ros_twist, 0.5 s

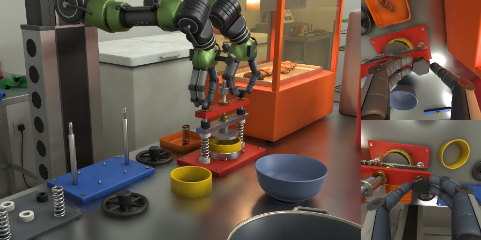R 570 -28 197, 0 -1 -100, 20 -98 1, 34, tips 0 -27 146, 12 24 147, -12 24 147. L 571 142 196, 0 -1 -100, 33 95 0, 34, tips 0 27 145, 12 -24 147, -12 -24 147. Base. Camera 1282 -932 488, -63 72 -29, 75 66 0

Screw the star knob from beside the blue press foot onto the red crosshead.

right_twist: {linear: {x: 0.000, y: 0.001, z: 0.001}, angular: {x: 0.01, y: -0.01, z: -0.03}}
right_gripper: {position: 0.013}
right_thumb: {thumb_x: 0.000, thumb_y: 0.024, thumb_z: -0.010}
right_index: {index_x: 0.000, index_y: -0.018, index_z: -0.006}
right_middle: {middle_x: 0.000, middle_y: -0.018, middle_z: -0.007}
left_twist: {linear: {x: 0.001, y: 0.001, z: -0.001}, angular: {x: 0.00, y: 0.00, z: -0.03}}
left_gripper: {position: 0.013}
left_thumb: {thumb_x: 0.000, thumb_y: -0.025, thumb_z: -0.011}
left_index: {index_x: 0.000, index_y: 0.019, index_z: -0.008}
left_middle: {middle_x: 0.000, middle_y: 0.018, middle_z: -0.007}
cmd_vel: {linear: {x: 0.000, y: 0.000}, angular: {z: 0.000}}
